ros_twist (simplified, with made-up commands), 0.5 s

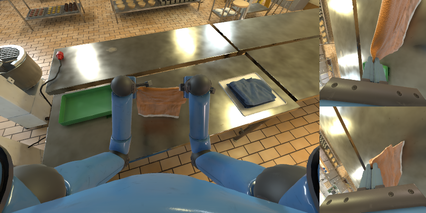R 544 -131 338, 61 3 -79, -79 -1 -61, 5. L 543 132 337, 62 0 -79, -79 0 -62, 5. Base. Head 0 57. Camera 100 0 855, 54 0 -84, 0 -100 0

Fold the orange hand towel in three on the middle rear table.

right_twist: {linear: {x: 0.023, y: 0.000, z: 0.008}, angular: {x: 0.00, y: 0.00, z: 0.00}}
right_gripper: {position: 0.000}
left_twist: {linear: {x: 0.023, y: 0.000, z: 0.008}, angular: {x: 0.00, y: 0.00, z: 0.00}}
left_gripper: {position: 0.000}
cmd_vel: {linear: {x: 0.000, y: 0.000}, angular: {z: 0.000}}
head: {pan: 0.00, tilt: 0.00}
